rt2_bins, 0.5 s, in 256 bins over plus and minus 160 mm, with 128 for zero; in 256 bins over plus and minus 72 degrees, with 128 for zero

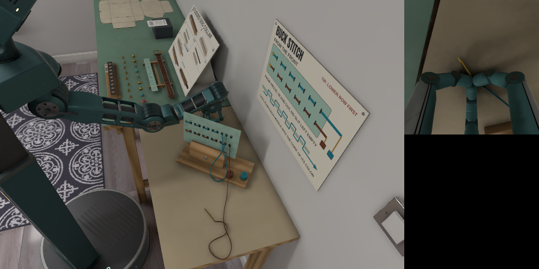R 566 -289 -1, 0 0 -100, -65 -76 0, 2, tips 0 -8 137, 10 6 137, -7 4 137. Base. Camera -194 -753 889, 56 37 -74, 59 -81 4

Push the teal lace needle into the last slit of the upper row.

0 135 109 146 109 123 135 255 128 130 126 126 126 126 131 126 125 128 128 128
